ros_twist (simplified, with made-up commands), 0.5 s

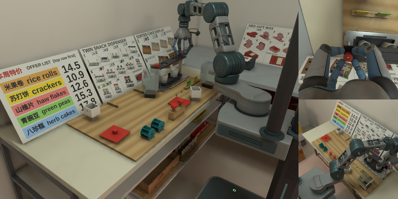R 596 -278 168, 0 0 -100, 66 75 0, 37, tips 0 -28 157, 28 0 157, 0 28 158, -28 0 157. Base. Camera -133 1082 607, 52 -72 -45, -81 -59 2

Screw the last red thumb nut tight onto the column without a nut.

twist: {linear: {x: 0.000, y: 0.001, z: -0.001}, angular: {x: 0.00, y: 0.00, z: 2.16}}
gripper: {position: 0.036}
thumb: {thumb_x: 0.000, thumb_y: 0.000, thumb_z: 0.000}
index: {index_x: 0.000, index_y: 0.000, index_z: 0.000}
middle: {middle_x: 0.000, middle_y: 0.000, middle_z: 0.000}
ring: {ring_x: 0.000, ring_y: 0.000, ring_z: 0.000}
cmd_vel: {linear: {x: 0.000, y: 0.000}, angular: {z: 0.000}}
